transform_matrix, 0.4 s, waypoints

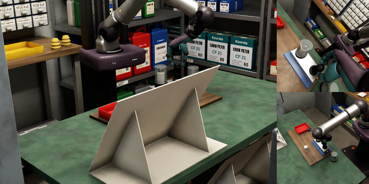R 541 76 136, 0 0 -100, -84 -54 0, 31, tips 15 22 124, 24 68 125, 6 68 126, -10 40 66, -21 39 60. Base. Camera 1927 -962 629, -81 49 -34, 53 85 -3
matrix: 0.541 -0.841 0.002 0.541 -0.841 -0.541 0.001 0.076 0.000 -0.003 -1.000 0.136; gripper: 0.031; thumb: 0.015 0.022 0.124; index: 0.024 0.068 0.125; middle: 0.006 0.068 0.126; ring: -0.010 0.040 0.066; little: -0.021 0.039 0.060
base: 0.000 0.000 0.000

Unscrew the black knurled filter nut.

matrix: 0.541 -0.841 0.002 0.541 -0.841 -0.541 0.002 0.076 0.000 -0.003 -1.000 0.136; gripper: 0.006; thumb: 0.015 0.030 0.124; index: 0.024 0.060 0.125; middle: 0.006 0.061 0.126; little: -0.021 0.039 0.059
